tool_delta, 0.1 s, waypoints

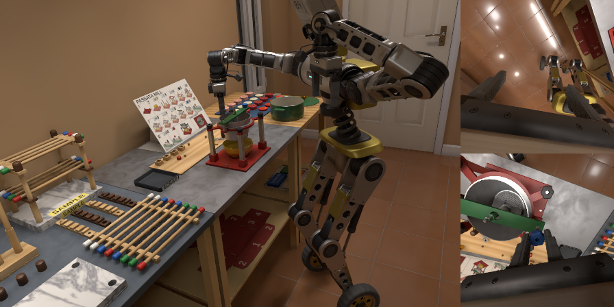R -78 449 1380, 0 100 0, -1 0 -100, 26. L 248 319 1008, 0 100 0, -21 0 98, 110. Base. Camera 709, -4 43 90, 100 10 0

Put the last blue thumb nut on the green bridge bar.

R500501506500500500474 L500500500 B500500500
